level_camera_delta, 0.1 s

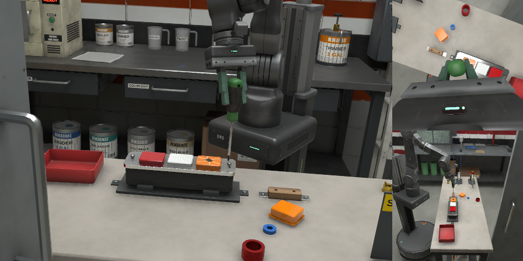R 101 304 1009, 13 92 -37, -94 0 -34, 32. Base. Camera 546, 2 36 93, 100 -5 0

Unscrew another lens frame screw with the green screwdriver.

R501499500500541500468 B500500500
